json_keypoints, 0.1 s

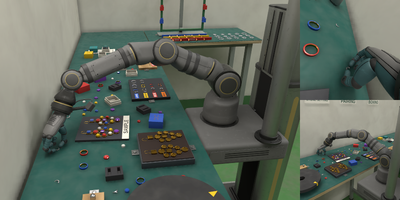R 644 194 -2, 0 0 -100, 62 79 0, 6, tips 14 26 90, 15 53 92, 5 36 62. Base. Camera 447 901 504, -11 -89 -45, -99 12 0
{"arm": {"points": [643.8, 194.2, 117.9, 635.7, 184.0, -2.1, 651.9, 204.6, -2.1], "thumb": [14.4, 25.7, 90.3], "index": [14.8, 52.6, 91.6], "middle": [5.2, 36.2, 62.0]}, "base": [0.0, 0.0, 0.000]}

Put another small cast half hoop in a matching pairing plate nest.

{"arm": {"points": [643.7, 194.2, 117.6, 637.1, 185.9, -2.4, 650.2, 202.5, -2.4], "thumb": [14.3, 28.8, 90.2], "index": [14.8, 47.6, 91.6], "middle": [5.2, 36.3, 62.1]}}
